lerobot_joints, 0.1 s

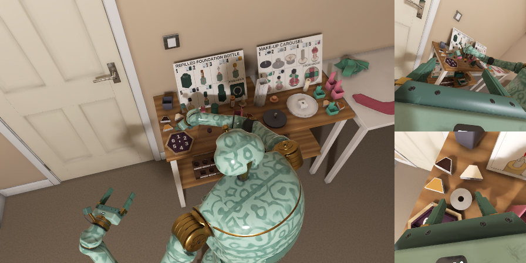R joints 71 19 -64 69 55 -72 -122, 718 -126 35, 60 9 -80, 16 -99 1, 68. L joints -8 50 40 113 -70 81 -66, 426 361 262, 51 -86 -7, -80 -51 31, 110. Torso joints 236. Base. Camera -183 367 1338, 49 -33 -80, -61 -79 -5
{"right_j1.pos": 71.3, "right_j2.pos": 19.4, "right_j3.pos": -64.0, "right_j4.pos": 69.0, "right_j5.pos": 55.4, "right_j6.pos": -72.4, "right_j7.pos": -121.5, "right_grip.pos": 62, "left_j1.pos": -7.7, "left_j2.pos": 49.9, "left_j3.pos": 39.7, "left_j4.pos": 113.4, "left_j5.pos": -70.3, "left_j6.pos": 80.8, "left_j7.pos": -66.0, "left_grip.pos": 100, "t1.pos": 236.4, "forward.pos": 0.0, "left.pos": 0.0, "turn_left.pos": 0.0}

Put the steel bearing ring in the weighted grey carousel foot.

{"right_j1.pos": 71.2, "right_j2.pos": 17.0, "right_j3.pos": -64.6, "right_j4.pos": 62.9, "right_j5.pos": 53.9, "right_j6.pos": -67.7, "right_j7.pos": -124.7, "right_grip.pos": 62, "left_j1.pos": -7.7, "left_j2.pos": 49.9, "left_j3.pos": 39.8, "left_j4.pos": 113.4, "left_j5.pos": -70.3, "left_j6.pos": 80.8, "left_j7.pos": -66.1, "left_grip.pos": 100, "t1.pos": 236.5, "forward.pos": 0.0, "left.pos": 0.0, "turn_left.pos": 0.0}
